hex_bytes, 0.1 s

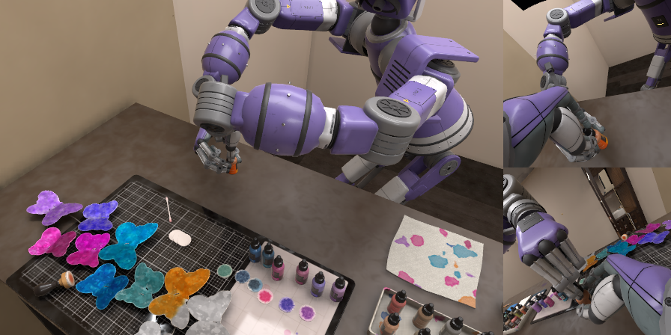R -50 556 621, 67 39 -63, -69 0 -73, 18, tips 16 30 124, 24 63 125, 6 64 125, -10 43 56. L -48 525 619, 0 100 3, 2 3 -100, 6, tips 15 -32 124, 16 -62 125, 7 -44 64, -10 -42 57. Camera 659, 0 68 73, 100 0 0

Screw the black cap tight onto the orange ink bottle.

801800802801800800F6E80080080080080080080080080080080080080180280080080477BECF8008008008017EE801800800800800800800
